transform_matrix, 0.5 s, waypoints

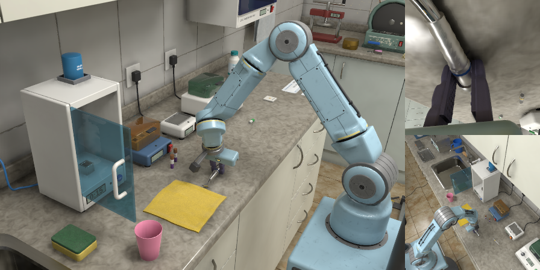R 514 -1 15, 2 -27 -96, 100 6 0, 18. Base. Camera -1 979 724, 44 -76 -47, -86 -51 3
matrix: -0.060 0.998 0.017 0.514 0.961 0.062 -0.271 -0.001 -0.272 0.000 -0.962 0.015; gripper: 0.018
base: 0.000 0.000 0.000

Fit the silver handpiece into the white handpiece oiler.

matrix: 0.113 0.986 0.120 0.522 0.992 -0.118 0.036 0.021 0.050 0.115 -0.992 0.090; gripper: 0.009
